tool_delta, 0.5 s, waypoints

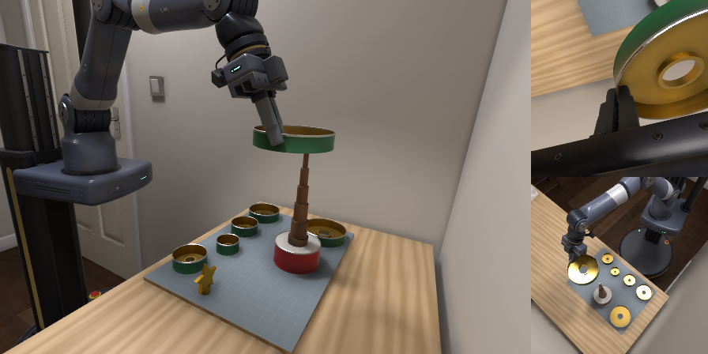R 23 62 444, 38 90 -19, 44 0 90, 3. Camera 1177, 2 28 96, 100 -6 0

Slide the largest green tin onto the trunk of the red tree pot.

R491598498492501483497
